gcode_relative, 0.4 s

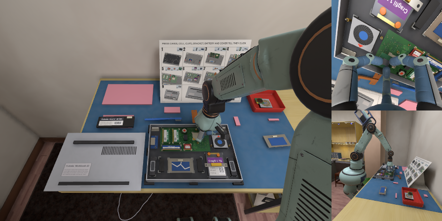R 392 52 50, -1 -1 -100, 3 100 -1, 17, tips 0 -18 132, 14 8 132, -14 7 132. Base. Head 0 52. Camera 50 210 648, 62 0 -79, 0 -100 0

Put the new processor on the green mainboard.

G91 G1 X5.0 Y18.2 Z-17.8 A-0.3 B0.1 C0.9 S2.0
